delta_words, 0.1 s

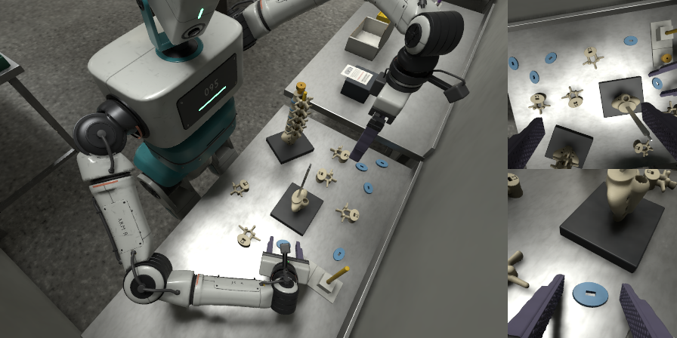R 119 855 232, 13 74 66, 98 -1 -19, 74. L 285 499 394, 0 100 0, -58 0 -82, 128. Base. Camera 873, 2 86 51, 100 -2 0

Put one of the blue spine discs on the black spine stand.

R right 0 tipaway 0 close 34 L right 0 B500500500
